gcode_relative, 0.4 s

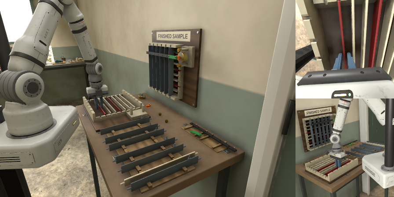R 222 364 21, 0 0 -100, 90 44 0, 15. Base. Camera 493 -622 423, 1 94 -34, 100 -2 -3

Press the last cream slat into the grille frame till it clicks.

G91 G1 X7.2 Y-10.7 Z29.6 A0.0 B-0.1 C-2.0 S15.4
